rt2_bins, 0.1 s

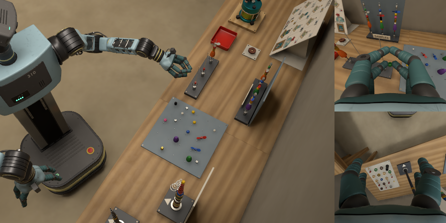R 499 -172 1132, 0 0 -100, 0 100 0, 112, tips 19 -66 131, 19 66 131, -19 66 131, -19 -66 131. L 407 604 976, 79 48 -38, 52 -85 0, 0, tips 19 5 131, 19 -8 131, -19 -12 131, -19 11 131. Base. Camera 966 -86 2239, -32 34 -88, 66 75 5

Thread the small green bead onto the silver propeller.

0 128 128 128 128 128 128 0 128 128 128 128 128 128 128 128 128 128 128 128 121 145 133 129 128 126 254 128 128 128 128 128 128 128 128 128 128 128 128 128 128 128
